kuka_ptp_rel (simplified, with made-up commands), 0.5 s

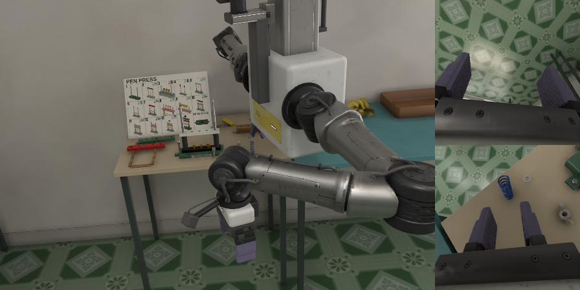R joints 25 98 -146 108 52 67 -32, -62 -466 835, 57 55 -61, 69 -72 0, 36. L joints 65 89 -61 130 93 -93 41, 340 420 1050, 0 0 -100, 0 -100 0, 94. Torso joints 342. Base. Camera 545 1091 1628, -23 -86 -45, -95 30 -8

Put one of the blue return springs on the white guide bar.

R: PTP_REL {A1 -9.25, A2 -3.06, A3 12.41, A4 4.34, A5 5.35, A6 -4.97, A7 -4.25}
L: PTP_REL {A1 -0.33, A2 0.06, A3 -0.30, A4 0.05, A5 -0.39, A6 0.49, A7 -0.02}
SET_torso({t1 3.2})
